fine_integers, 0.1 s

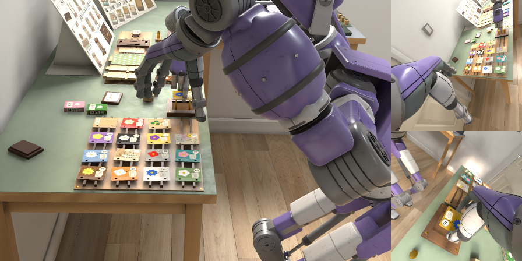R 401 -272 50, 0 2 -100, -5 100 2, 34, tips 15 13 124, 15 81 126, 6 44 70, -10 40 63. L 421 340 323, 0 -1 -100, -67 75 0, 96, tips 15 12 123, 21 -106 124, 4 -106 125, -13 -107 122. Base. Camera 417 1060 676, -4 -87 -49, -100 2 4
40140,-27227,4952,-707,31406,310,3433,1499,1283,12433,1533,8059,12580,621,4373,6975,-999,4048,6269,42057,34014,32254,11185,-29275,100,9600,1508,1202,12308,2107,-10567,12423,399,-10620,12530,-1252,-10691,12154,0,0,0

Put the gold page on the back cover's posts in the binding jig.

40080,-27209,4551,-671,31409,287,1917,1500,1854,12428,1547,7558,12475,621,4373,6824,-999,4152,6125,42057,34012,32252,11185,-29274,100,9600,1508,1202,12308,2107,-10566,12423,399,-10620,12530,-1252,-10691,12154,-4,-11,0
